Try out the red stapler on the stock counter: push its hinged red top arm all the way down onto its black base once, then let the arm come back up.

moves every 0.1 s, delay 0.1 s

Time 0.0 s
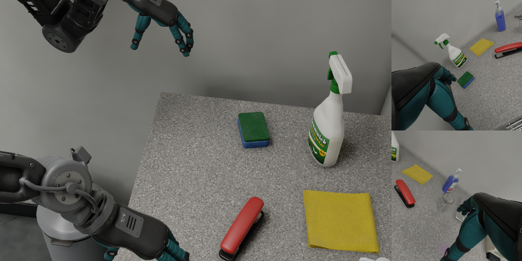C547 R480700363499600500599501484096t515488623i521606624m504606625r487607622e383603344 L483697494501600500401501515096t515512623i521394624m504394625r487393622e420718541

hold
Lt507496501i500497499m500499500
Lt537474501i501491496m500491499r500496499
Lt558443487i503475486m500478495r499487495
Lt550418467i505470479m500461483r497472485
Lt510412453i505473478m500465479r496470480
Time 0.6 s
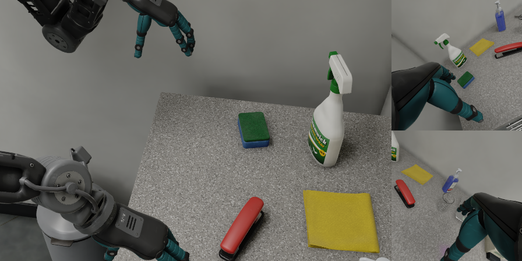C547 R480700363499600500599501484096t515488623i521606624m504606625r487607622e383603344 L483697494501600500401501515082t565475619i523378617m504377623r487384619e420718541

Lt485439464i503484485r496479484
Li501495494m501491491
Lt487491496i499500500m500499499r499498498
Lt495506506i493526520m500520515r500511509
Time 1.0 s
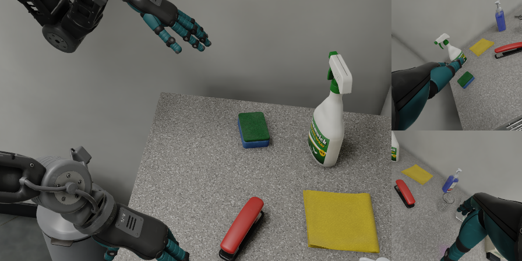C547 R480700363499600500599501484096t515488623i521606624m504606625r487607622e383603344 L483697494501600500401501515032t562400576i527360601m504347603r483358600e420718541

Lt492521512i490559528m499575520r502550521
Lt483535511i492580520m501601485r506590499
Lt471543500i497562506m503580455r507585459
Lt471537494m502534454r505549450
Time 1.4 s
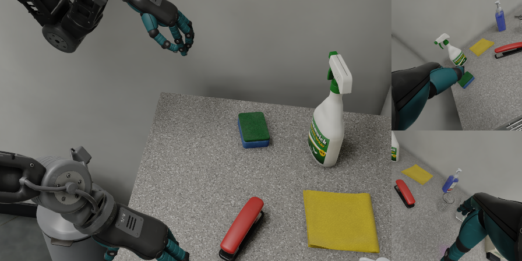C547 R480700363499600500599501484096t515488623i521606624m504606625r487607622e383603344 L483697494501600500401501515000t546425588i516428629m505440609r487433614e420718541

Lt483522494r502512468
Lt493508496m500501494
Lt498502498i500503499r500500495
L505502493t497502498i500503499e506497504
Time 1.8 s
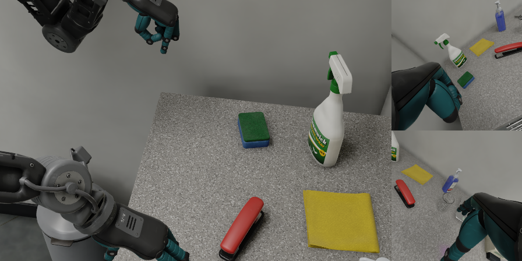C547 R480700363499600500599501484096t515488623i521606624m504606625r487607622e383603344 L483697494501600500401501515000t524453582i516447626m506456575r490460570e420718541

L513505483500501499500i501505499e515492510
L522508471500502498500e523488511
L528512462499503497500e523488501
L531514458499503496500e524487496
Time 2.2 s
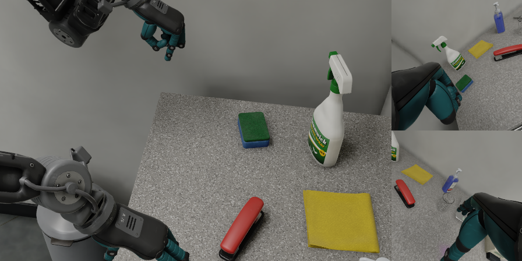C547 R480700363499600500599501484096t515488623i521606624m504606625r487607622e383603344 L489699485503600500401503517000t521455580i518453624m506457575r490460567e428714543

L531514456498503496500e526484496
L532515456498503496500e527482495
L532516456498503496500e526481492
L532517456499503497500e527479490
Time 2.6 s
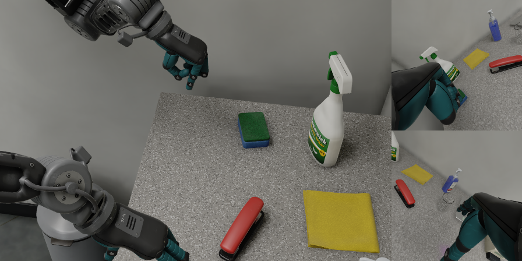C547 R481700363499600500599501484096t515488623i521606624m504606625r487607622e383603344 L502706467507600498403508521000t521456580i518454624m506457575r490460567e439706541

L532518456499503496500e528475490
L532519457498503496500e523478485
L531521458498503496500e515485475
L530523458498503497500e508490468
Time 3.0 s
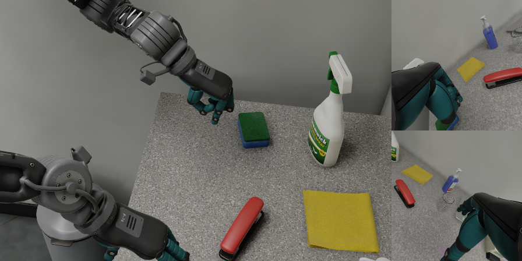C547 R481700363499600500599501484096t515488623i521606624m504606625r487607622e383603344 L516713448512599497404512525000t521456580i518454624m506457575r490460567e449697533

L530524458498503496500e505490464
L529527459498503496500e503489463
L527531461498503496500e506483465
L522531467499503496500e509478472
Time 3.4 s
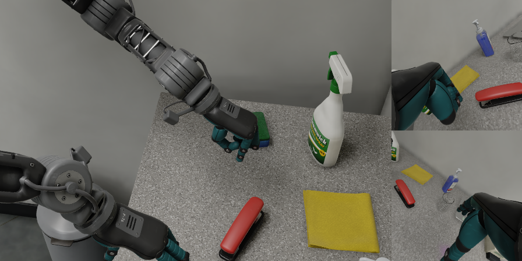C547 R481700363499600500599501484096t515488623i521606624m504606625r487607622e383603344 L528724431516599495406517529000t521456580i518454624m506457575r490460567e451692517

L517527476499502496500e509478479
L510518486e505486487
L504508494499501499500
hold
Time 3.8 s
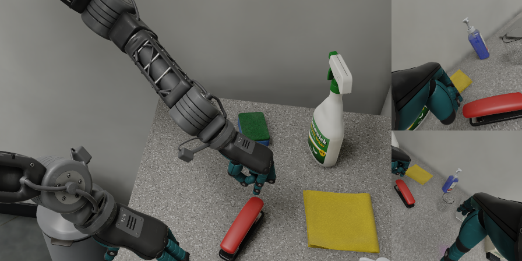C547 R480700363499600500599501484096t515488623i521606624m504606625r487607622e383603344 L534734422520598494407521531000t521456580i518454624m506457575r490460567e453685511

hold
L496507499e501500502
L493514498e502498502
L494518499e502497501
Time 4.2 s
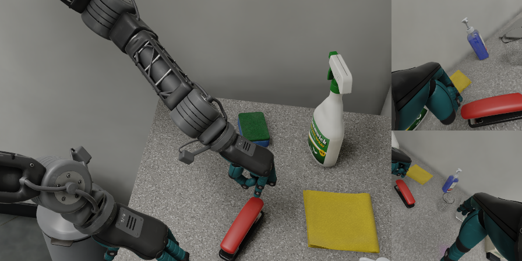C547 R481700363499600500599501484096t515488623i521606624m504606625r487607622e383603344 L533736422520598493407521531000t521456580i518454624m506457575r490460567e453685512

L497519499e501497499
L499518500e502496497
L499516500e502495496
L500515500e501496496
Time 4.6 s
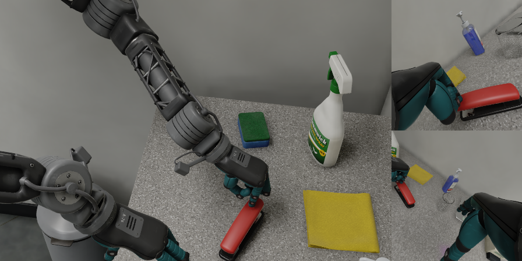C547 R480700363499600500599501484096t515488623i521606624m504606625r487607622e383603344 L532743422520598493407521531000t521456580i518454624m506457575r490460567e454683511

L499514500i499498501e500499495
L498509499e499500497
hold
L497508500
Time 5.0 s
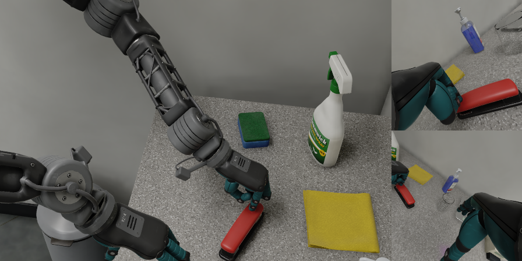C547 R481700363499600500599501484096t515488623i521606624m504606625r487607622e383603344 L532745422521598493408522531000t521456580i518454624m506457575r490460567e454682510

hold
L497506500i499496501
L497500500e503496501
L497491500e508490504
L498481500i499495502e510488507
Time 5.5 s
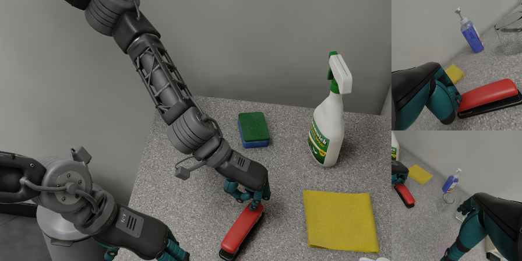C547 R480700363499600500599501484096t515488623i521606624m504606625r487607622e383603344 L531744421520598493407521531000t521456580i517451625m506457575r490460567e456680511

L499474501i499495502
L496466502i500501500
L490459502i501505499
L483457505
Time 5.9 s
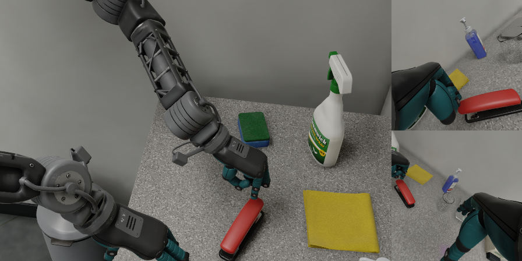C547 R480700363499600500599501484096t515488623i521606624m504606625r487607622e383603344 L529730422520598493407521531000t521456580i517450625m506457575r490460567e460676517

L477462508
L475472508e507492519
L479482507
L488491504
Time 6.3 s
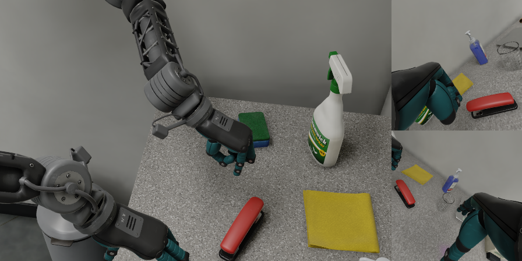C547 R480700363499600500599501484096t515488623i521606624m504606625r487607622e383603344 L520718425520598493407522531000t521456580i517452625m506457575r490460567e463673526

hold
hold
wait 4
L499500500
hold
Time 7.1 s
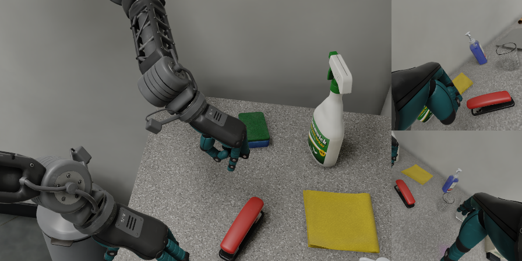C547 R480700363499600500599501484096t515488623i521606624m504606625r487607622e383603344 L519717426520598493407521531000t521456580i517452625m506457575r490460567e463673526

hold
hold
hold
hold
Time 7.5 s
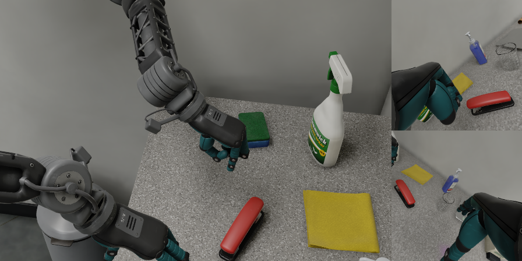C547 R480700363499600500599501484096t515488623i521606624m504606625r487607622e383603344 L519717426520598493407521531000t521456580i517452625m506457575r490460567e463673526

hold
hold
hold
hold
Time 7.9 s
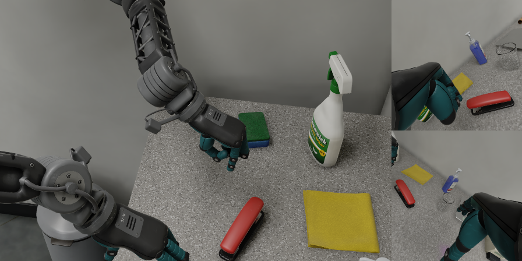C547 R480700363499600500599501484096t515488623i521606624m504606625r487607622e383603344 L519717426520598493407521531000t521456580i517452625m506457575r490460567e463673526

done
